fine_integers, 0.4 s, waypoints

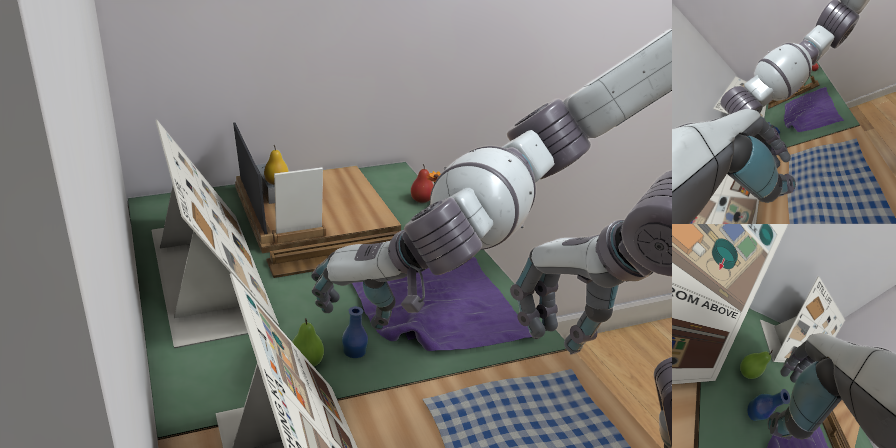R 760 157 93, 4 -29 -96, 94 -32 14, 65, tips 21 16 153, 30 101 154, 6 101 154. L 487 352 236, 0 0 -100, -64 77 0, 23, tips 22 -36 154, 30 -80 155, 6 -80 154. Base. Camera 705 1078 807, 8 -85 -51, -100 -10 1
75991,15650,9264,23520,16439,-1934,6506,2125,1552,15282,3025,10090,15445,602,10104,15424,48686,35170,23555,-10697,29521,48,2292,2161,-3628,15368,2971,-7964,15505,570,-7957,15436,0,0,0

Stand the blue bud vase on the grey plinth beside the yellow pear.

75598,15400,3272,23595,16496,-1769,6510,2128,1531,15282,3022,10108,15446,605,10036,15427,48671,35182,23561,-10697,29518,41,2338,2174,-3619,15370,2969,-7967,15503,573,-7960,15432,-3,-6,1
